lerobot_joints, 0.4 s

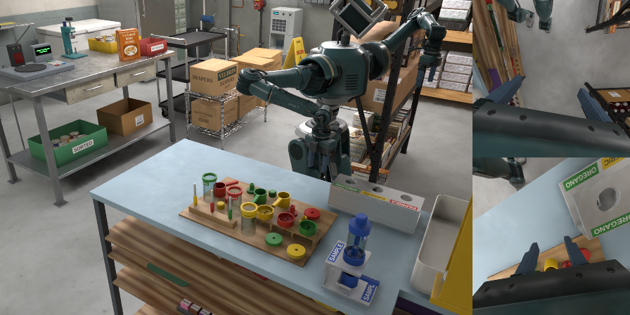R joints 69 106 -85 134 83 -74 117, 253 -412 134, 1 0 -100, 100 3 1, 50. L joints -15 124 40 129 -51 85 -126, 304 246 351, 0 0 -100, -1 100 0, 110. Torso joints 483. Base. Camera 1022 -1518 861, -66 59 -47, 66 75 1
{"right_j1.pos": 68.8, "right_j2.pos": 106.1, "right_j3.pos": -85.5, "right_j4.pos": 133.6, "right_j5.pos": 82.6, "right_j6.pos": -73.9, "right_j7.pos": 117.3, "right_grip.pos": 46, "left_j1.pos": -14.5, "left_j2.pos": 124.4, "left_j3.pos": 39.8, "left_j4.pos": 128.7, "left_j5.pos": -51.1, "left_j6.pos": 84.5, "left_j7.pos": -126.1, "left_grip.pos": 100, "t1.pos": 483.4, "forward.pos": 0.0, "left.pos": 0.0, "turn_left.pos": 0.0}

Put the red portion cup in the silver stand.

{"right_j1.pos": 69.2, "right_j2.pos": 124.5, "right_j3.pos": -92.2, "right_j4.pos": 130.4, "right_j5.pos": 86.4, "right_j6.pos": -67.1, "right_j7.pos": 99.6, "right_grip.pos": 46, "left_j1.pos": -14.5, "left_j2.pos": 124.4, "left_j3.pos": 39.8, "left_j4.pos": 128.7, "left_j5.pos": -51.2, "left_j6.pos": 84.5, "left_j7.pos": -126.1, "left_grip.pos": 100, "t1.pos": 483.5, "forward.pos": -0.2, "left.pos": 0.0, "turn_left.pos": 0.0}
